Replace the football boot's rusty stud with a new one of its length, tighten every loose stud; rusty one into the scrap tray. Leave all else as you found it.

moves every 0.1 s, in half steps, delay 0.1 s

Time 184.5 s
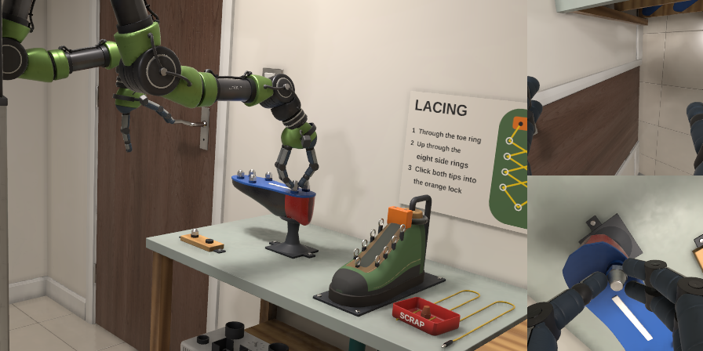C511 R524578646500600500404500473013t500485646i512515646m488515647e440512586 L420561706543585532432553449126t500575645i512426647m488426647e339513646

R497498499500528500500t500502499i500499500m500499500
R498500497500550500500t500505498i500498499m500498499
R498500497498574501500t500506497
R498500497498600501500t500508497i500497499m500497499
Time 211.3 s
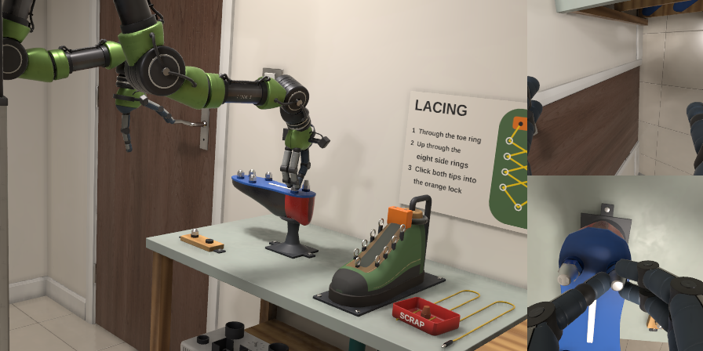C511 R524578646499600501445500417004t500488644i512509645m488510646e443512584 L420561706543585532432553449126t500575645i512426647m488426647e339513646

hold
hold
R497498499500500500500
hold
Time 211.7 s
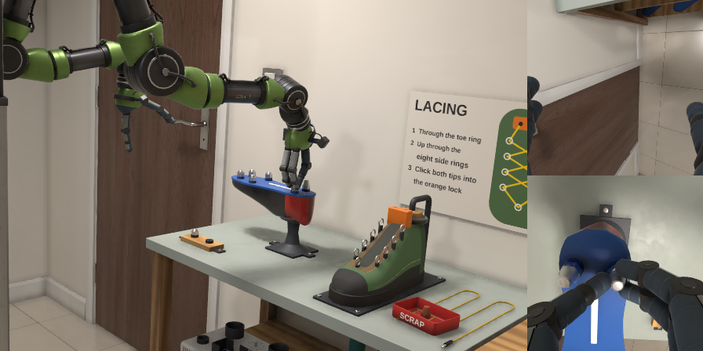C511 R524578646499600500443500418004t500488644i512509645m488510646e442512584 L420561706543585532432553449126t500575645i512426647m488426647e339513646

hold
hold
R494498499499496498500t500506498i500496499m500495498
R493500497499492498500t500502499i500499499m500498499
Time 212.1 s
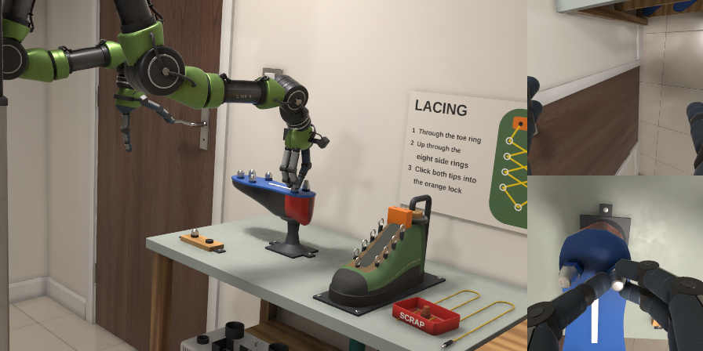C511 R524578646498600501442500418004t500488644i512509645m488510646e443512584 L420561706543585532432553449126t500575645i512426647m488426647e339513646

R493500497499486498500t500499500i500501500m500501500
R493498497499472498500t500498500i500503500m500503500
R493496497499440498500t500497499i500504500m500504500
R494494499499408498500t500497499i500505500m500505500
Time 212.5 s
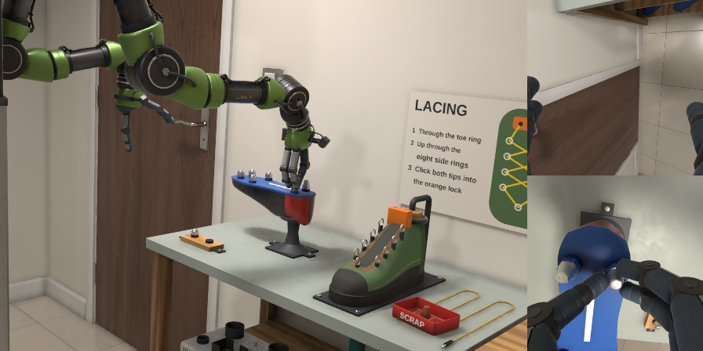C511 R523578646499600501452500412009t500485645i512510645m488511646e443512584 L420561706543585532432553449126t500575645i512426647m488426647e339513646

R499494498500386500500t500495500i500508501m500506501
R500496500502378499500t500495501m500505501
R502496499503378501500t500497501m500504501
R500498500503378501500
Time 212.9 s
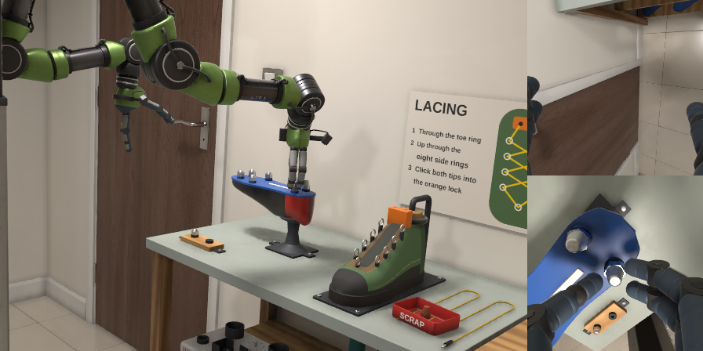C511 R523578645499600499519499402021t500480645i512518646m488517646e451508586 L420561706543585532432553449126t500575645i512426647m488426647e339513646

R497496499500378500500
R497496499499376498500
R496496500499376498500
R497498499498378497500
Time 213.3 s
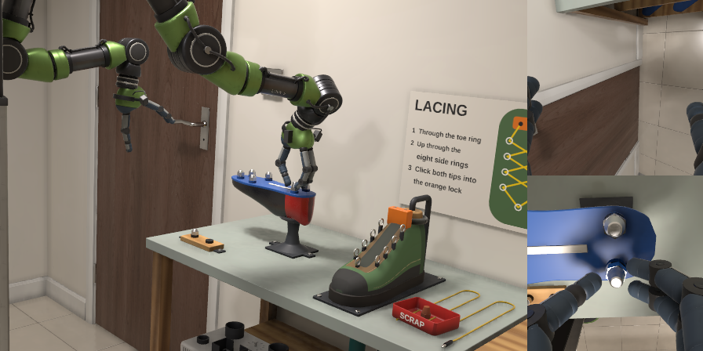C511 R523578645501600499581499442022t500479645i512519646m488519647e463500593 L420561706543585532432553449126t500575645i512426647m488426647e339513646

R496498498500378496500
R496498498500378496500
R496498498501378497500
R496498498501386497500
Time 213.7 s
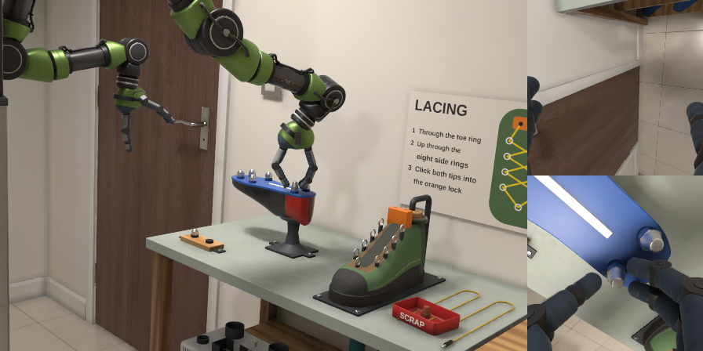C511 R523578645504600501599496514022t500479645i512519646m488519647e471490602 L420561706543585532432553449126t500575645i512426647m488426647e339513646

R496498498500420500500
R496498498500460500500
hold
hold
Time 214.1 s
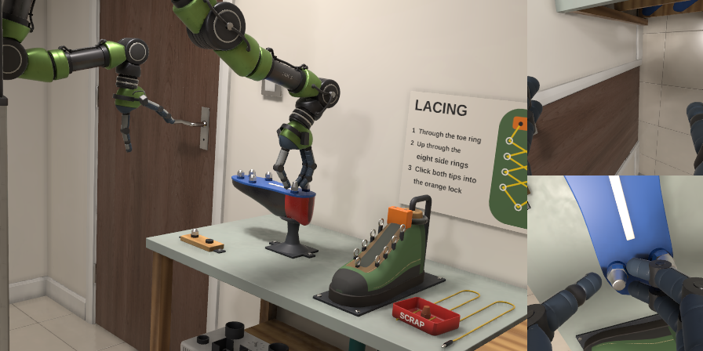C511 R523578645503600503583496555022t500479645i512519646m488519647e471487607 L420561706543585532432553449126t500575645i512426647m488426647e339513646

hold
hold
hold
hold
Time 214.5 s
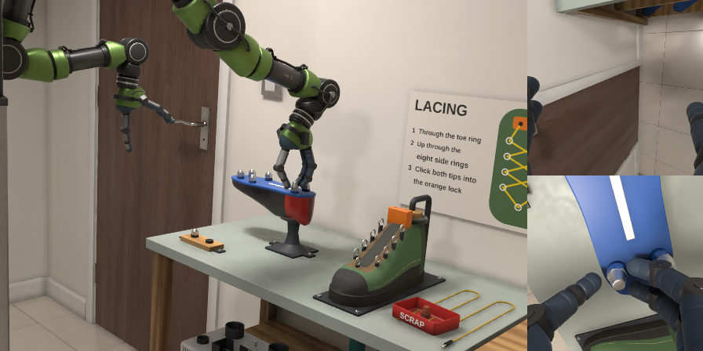C511 R523578645503600503583496555022t500479645i512519646m488519647e471487607 L420561706543585532432553449126t500575645i512426647m488426647e339513646

R499496498
hold
hold
hold
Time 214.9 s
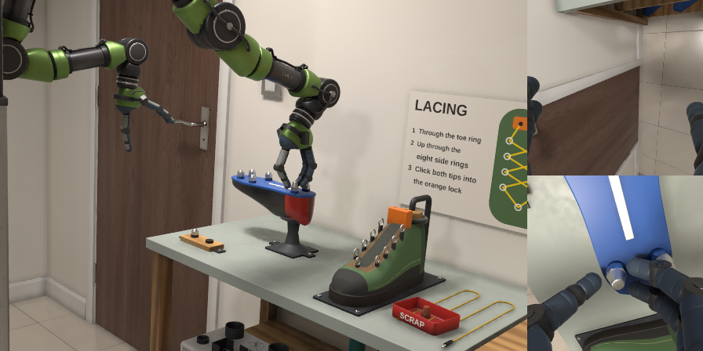C511 R523578645504600503583496555022t500479645i512519646m488519647e471487607 L420561706543585532432553449126t500575645i512426647m488426647e339513646

R497500499500502500500t500504500i500497500m500496500
R496500498500504500500i500496500m500495500
R496500498500504500500t500504500i500496500m500495500
R498500497500506500500t500504500i500496500m500495500
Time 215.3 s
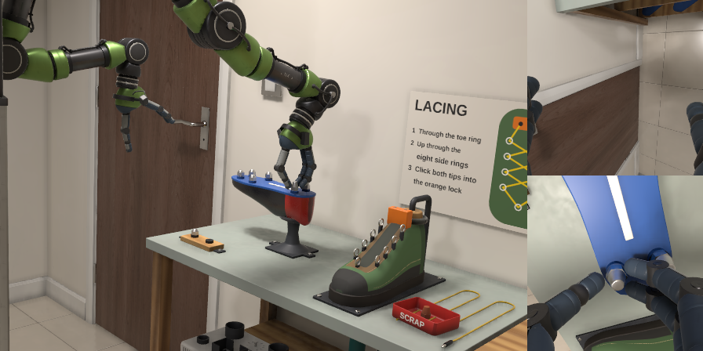C511 R523578645503600503584496554016t500482645i512516646m488515647e472486607 L420561706543585532432553449126t500575645i512426647m488426647e339513646

R499500498500516500500t500504500i500496500m500495500
R499498498500528500500t500504500i500496500
R497498499500550500500t500501499i500499500m500498499
R497498499498574501500t500504498i500498499m500496498
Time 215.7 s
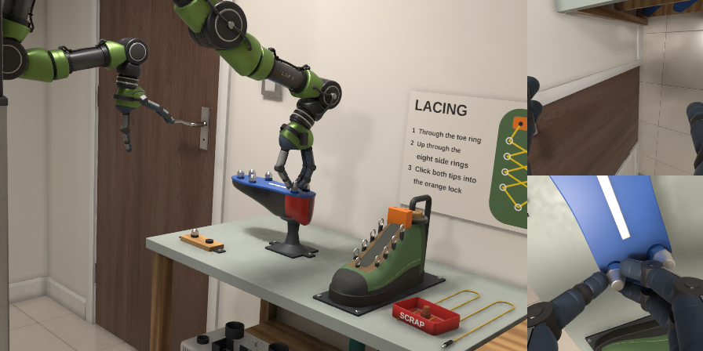C511 R523578645504600502590496544009t500485646i512512646m488512647e472486607 L420561706543585532432553449126t500575645i512426647m488426647e339513646

R497500499499600503500
R497500499500618504500t500505499i500498499m500496499
R497500499501628506500t500505498i500498499m500496499
R500498500501632506500t500505498i500497499m500496499
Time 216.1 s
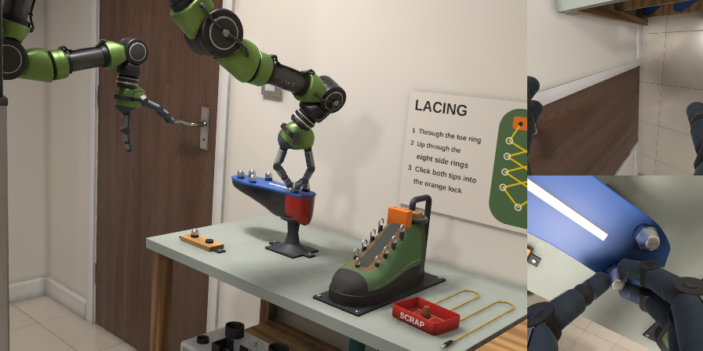C511 R523578645503600499599497483006t500487645i512511645m488510646e471491601 L420561706543585532432553449126t500575645i512426647m488426647e339513646

R500498500502632503500t500506498m500495498
R500498500502632503500t500507498i500496499m500495498
R499498498503634501500t500508497i500496499m500495498
R499498498502630499500t500509496i500495498m500494497
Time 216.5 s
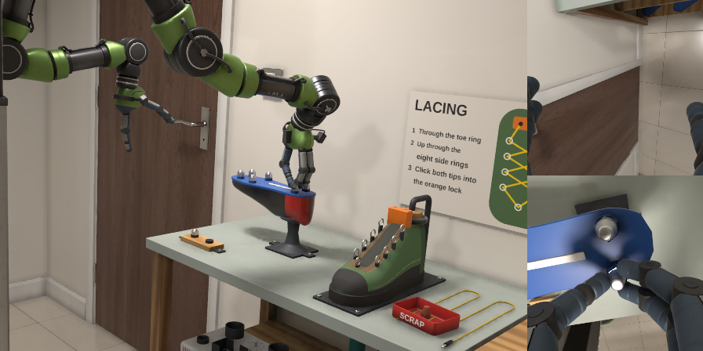C511 R523578646499600499555499416005t500488645i512510645m488509646e461501592 L420561706543585532432553449126t500575645i512426647m488426647e339513646

R499498498502610499500t500508497m500494498
R499498498502584499500
R497498499500550500500
Rt500509497i500494498m500492497
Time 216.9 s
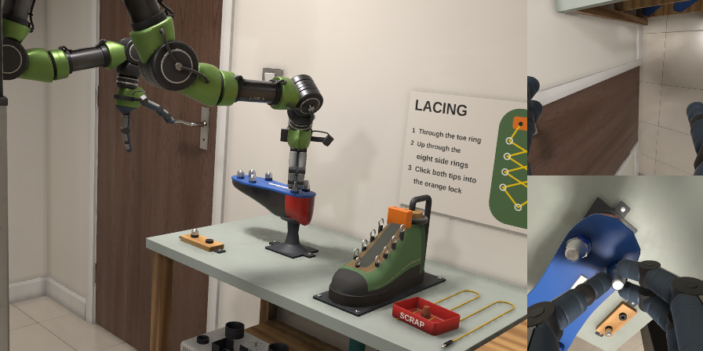C511 R524578646499600500494500400004t500488644i512510645m488510646e450509586 L420561706543585532432553449126t500575645i512426647m488426647e339513646

hold
R496500498
R496500498500500500500
Rt500506497i500496498m500493497
